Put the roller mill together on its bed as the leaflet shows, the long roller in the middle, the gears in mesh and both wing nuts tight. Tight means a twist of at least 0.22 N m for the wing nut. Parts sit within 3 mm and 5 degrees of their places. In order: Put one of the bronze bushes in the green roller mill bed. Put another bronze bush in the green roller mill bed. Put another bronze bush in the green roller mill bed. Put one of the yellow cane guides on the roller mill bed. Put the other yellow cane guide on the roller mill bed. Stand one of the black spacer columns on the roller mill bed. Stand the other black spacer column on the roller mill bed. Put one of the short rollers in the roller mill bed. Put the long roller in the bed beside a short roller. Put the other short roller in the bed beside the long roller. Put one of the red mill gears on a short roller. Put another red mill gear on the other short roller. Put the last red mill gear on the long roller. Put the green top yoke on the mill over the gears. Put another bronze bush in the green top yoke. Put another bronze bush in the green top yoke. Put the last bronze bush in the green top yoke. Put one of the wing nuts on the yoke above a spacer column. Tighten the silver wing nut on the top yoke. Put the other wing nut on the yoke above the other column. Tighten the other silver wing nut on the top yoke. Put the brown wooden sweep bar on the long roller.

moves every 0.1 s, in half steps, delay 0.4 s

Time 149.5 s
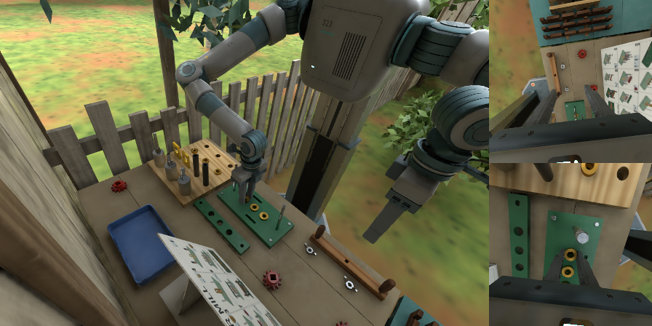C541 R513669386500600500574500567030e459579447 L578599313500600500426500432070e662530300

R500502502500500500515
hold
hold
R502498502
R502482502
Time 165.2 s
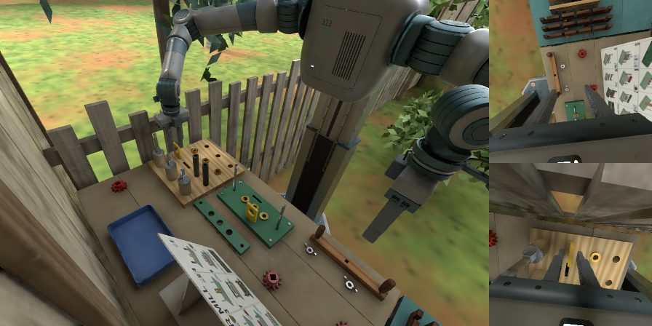C541 R436658444500600500574500568032e444551520 L577599313500600500426500432070e662530300

R502494502
R502470502
R508446499
R540440485
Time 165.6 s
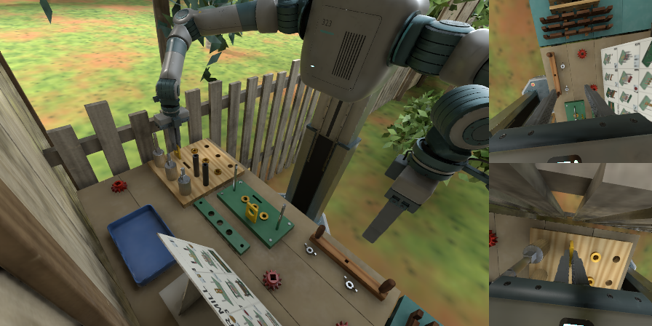C541 R436658444500600500574500568007e444551519 L577599313500600500426500432070e662530300

R576452469e491488477
R606472454
R619486448
R625494448
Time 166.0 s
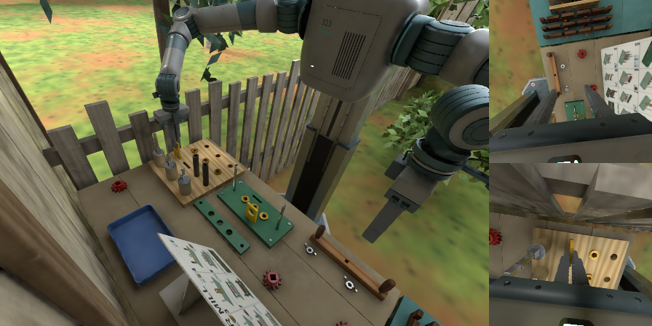C541 R437652444500600500574500567007e444550521 L577599313500600500426500432070e662530300

R625496448
R623496448
R623496448e497536405
R623496448e502538396
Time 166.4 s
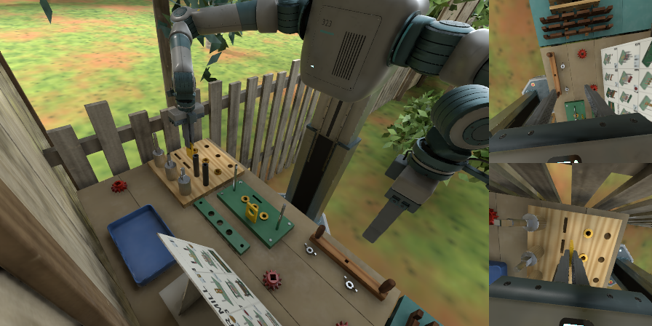C541 R455647435500600500574500567007e442549515 L577599313500600500426500432070e662530300

R623496446500500500500e507540388
R622496442e514544381
R620496438
R617496433
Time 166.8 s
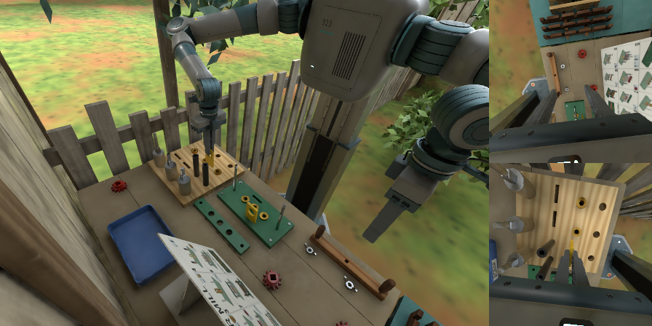C541 R480647424500600500574500567007e441558496 L577599313500600500426500432070e662530300

R611494429
R602494420
R595496411e552526371
R584500405e557520378
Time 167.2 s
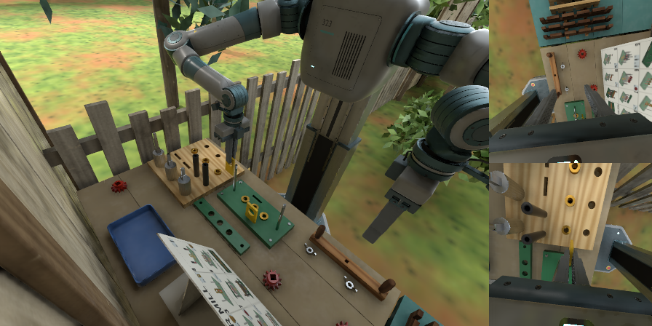C541 R499646414500600500574500567007e443564480 L577599313500600500426500432070e662530300

R573504410e557516394
R548518439
R524528471
R507524495
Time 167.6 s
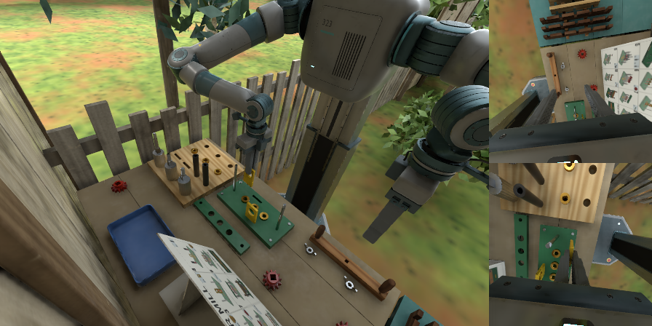C541 R519646397500600501574500567007e454572450 L578599313500600500426500432070e662530300

hold
R500502502498500500500
hold
hold
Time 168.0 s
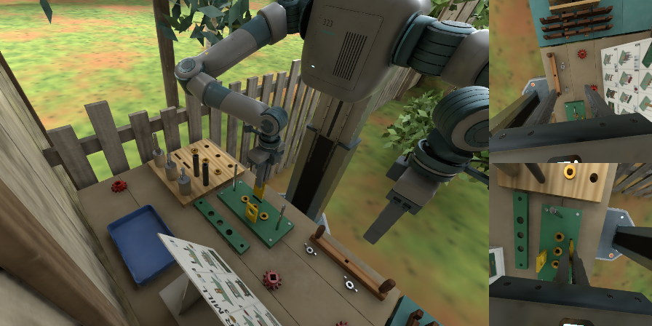C541 R526650388500600501574500567007e460575441 L578599313500600500426500432070e661530300

hold
R500502504
R500506504
R500510502
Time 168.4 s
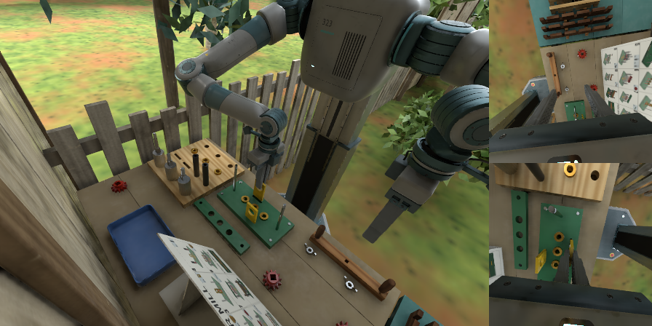C541 R525651388500600500574500567007e460576442 L578599313500600500426500432070e662530300

R500512502
R500512502500498500500
R500512504
R500512502
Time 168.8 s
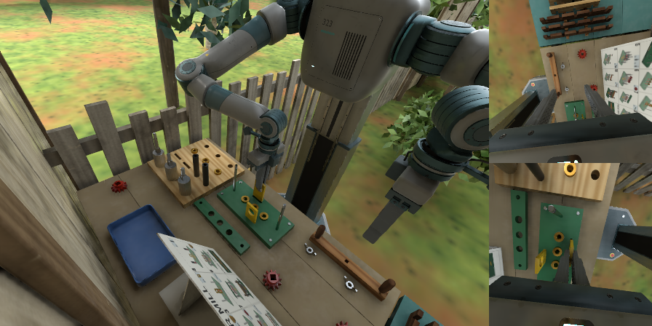C541 R525652388500600500574500567007e460576442 L578599313500600500426500432070e662530300

R502512502
R502512502
R502512502
R500510502
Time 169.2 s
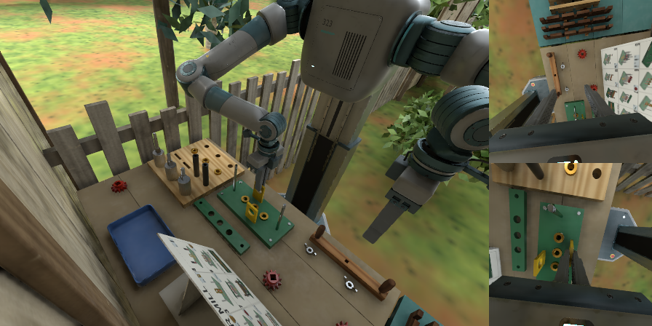C541 R525654388500600500573500568007e461577442 L578599313500600500426500432070e662530300

R500506502
hold
hold
R502502502500500500515
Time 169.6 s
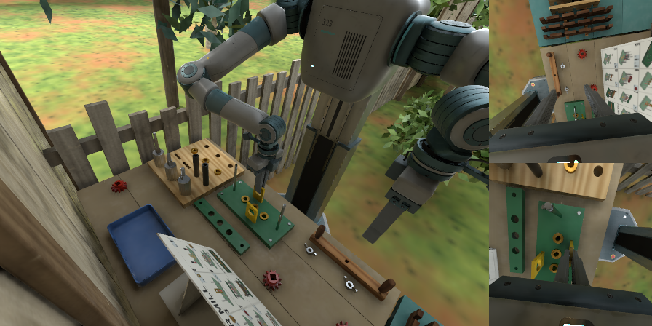C541 R525657388500600500573500568007e462579443 L578599313500600500426500432070e662530300

hold
hold
hold
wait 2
R500484502
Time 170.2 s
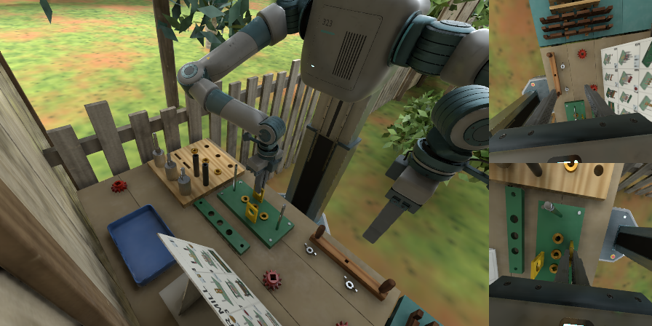C541 R525657388500600500573500568007e462579442 L578599313500600500426500432070e662530300

R500458504
R496426503
R489400505
R471392511500500500525
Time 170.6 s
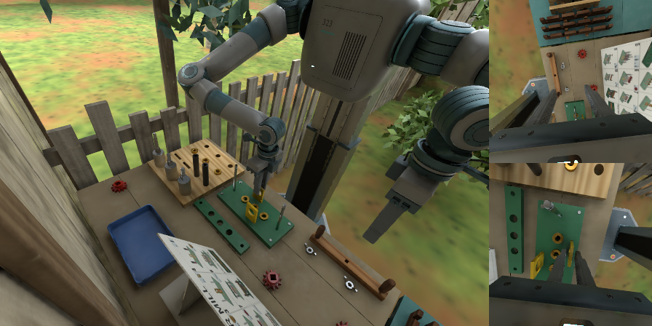C541 R525658388500600501573500568022e462579442 L578599313500600500426500432070e662530300

R446398518
R416422528
R397450534
R385472537
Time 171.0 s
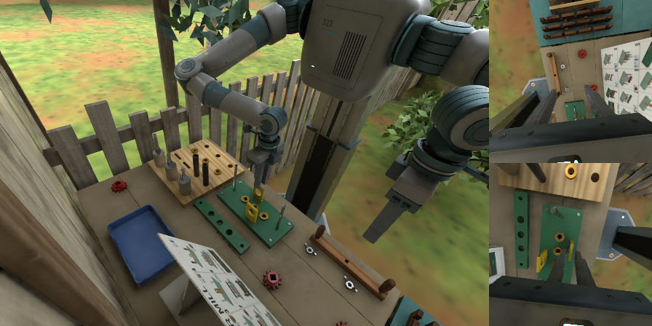C541 R525647388500600500573500568022e459573441 L578599313500600500426500432070e662530300

R381484538
R379488536e458460598
R379490538500502500500e467462595
R385498537
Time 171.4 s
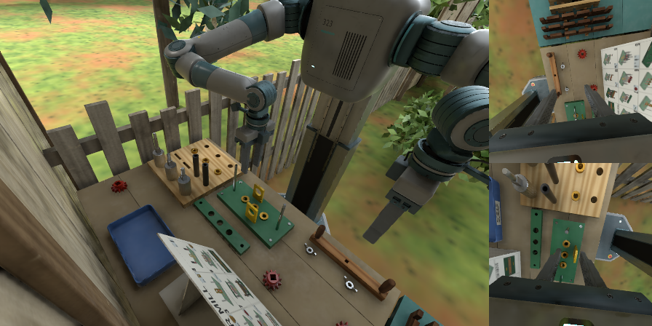C541 R509631393500600500573500568047e448560455 L578599313500600501426500432070e662530300

R393514534
R416530526
R450542516
R479536510
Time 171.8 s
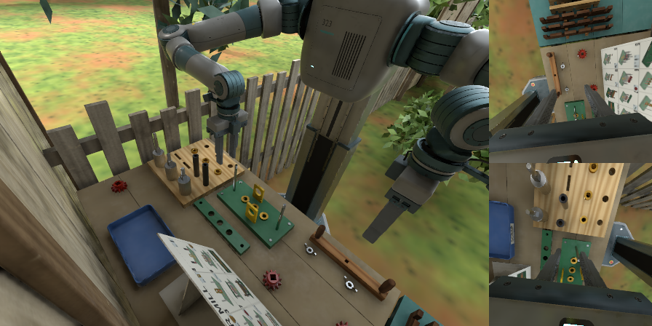C541 R487629399500600500574500568047e441554473 L578599313500600500426500432070e662530300

R495522505
hold
R502500502
hold
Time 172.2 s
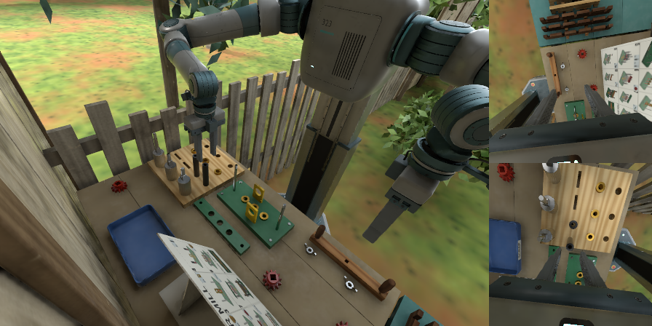C541 R473635403501600500574499567047e440555481 L577599313500600500426500432070e662530300

hold
hold
R502516502
R502536502
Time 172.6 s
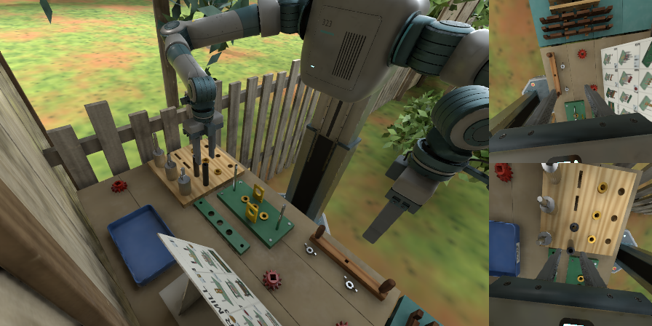C541 R473637403500600500574500567047e441556481 L578599313500600500426500432070e662530300

R502552502
R500554502
R500546502
R500534504
hold
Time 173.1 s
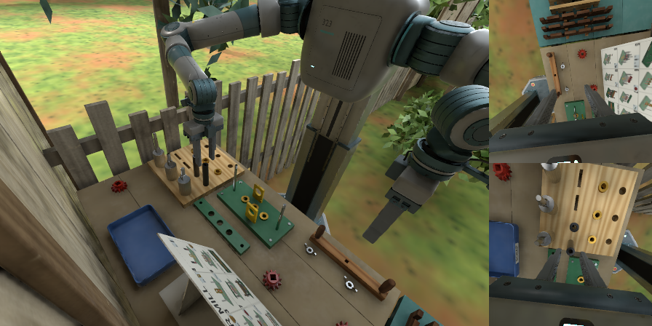C541 R474641403500600500574500567047e441559480 L578599313500600500426500432070e662530300

R502506502
R502500502
R502500502500500500460
R500498502500500500460
